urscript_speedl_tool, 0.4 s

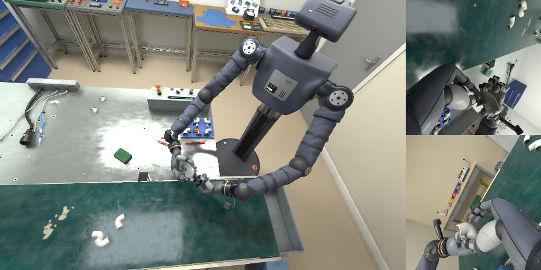R 38 731 281, 84 -8 -54, -51 21 -83, 40, tips 15 19 124, 24 74 125, 6 74 125, -10 40 66, -21 39 59. L 61 758 270, -78 -12 61, 36 -89 29, 0, tips 15 -38 124, 17 -51 126, 6 -44 69, -10 -41 61, -22 -40 56. Base. Camera 1011, 11 83 55, 99 -13 0

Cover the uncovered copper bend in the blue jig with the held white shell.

speedl(in_tool([-0.001, 0.001, 0.013, 0.00, 0.00, 0.00]), a=5) # right
rq_move(180) # right
set_thumb([0.000, 0.012, 0.000]) # right
set_index([0.000, -0.015, 0.000]) # right
set_middle([0.000, -0.016, 0.000]) # right
set_ring([0.000, 0.000, 0.000]) # right
set_little([0.000, 0.000, 0.000]) # right
speedl(in_tool([0.000, 0.001, 0.013, 0.00, 0.00, 0.00]), a=5) # left
rq_move(255) # left
set_thumb([0.000, 0.000, 0.000]) # left
set_index([0.000, 0.000, 0.000]) # left
set_middle([0.000, 0.000, 0.000]) # left
set_ring([0.000, 0.000, 0.000]) # left
set_little([0.000, 0.000, 0.000]) # left
set_base([0.000, 0.000, 0.000])
